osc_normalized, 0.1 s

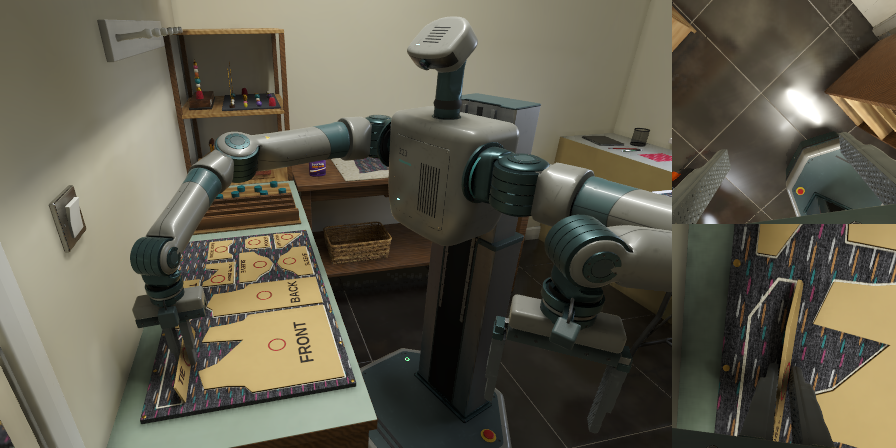R 734 -25 30, -5 1 -100, -94 34 5, 14. L 334 512 173, 0 0 -100, 57 -82 0, 128. Base. Camera 811 724 679, -47 -77 -44, -85 53 -1

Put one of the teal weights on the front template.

[0.030, -0.013, 0.002, -0.007, -0.012, -0.001, 0.50, 0.000, 0.000, 0.000, 0.000, 0.000, 0.000, -1.00, 0.000, 0.000, 0.000]
